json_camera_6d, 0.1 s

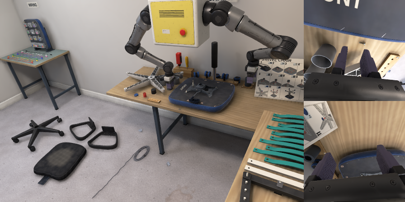R 710 -161 1634, 13 85 52, -54 50 -68, 90. L 157 -126 1926, 14 83 54, -53 52 -66, 31. Base. Camera 1640, -14 -84 -52
{"right": {"position": [0.710, -0.161, 1.634], "rotation": [0.833, 0.185, -0.521, -0.536, 0.500, -0.681], "gripper": 0.090}, "left": {"position": [0.157, -0.126, 1.926], "rotation": [0.833, 0.193, -0.518, -0.534, 0.523, -0.664], "gripper": 0.031}, "base": [0.000, 0.000, 0.000]}

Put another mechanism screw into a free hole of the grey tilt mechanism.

{"right": {"position": [0.710, -0.161, 1.634], "rotation": [0.833, 0.185, -0.521, -0.536, 0.499, -0.681], "gripper": 0.090}, "left": {"position": [0.155, -0.125, 1.927], "rotation": [0.847, 0.176, -0.502, -0.514, 0.515, -0.686], "gripper": 0.031}, "base": [0.000, 0.000, 0.000]}
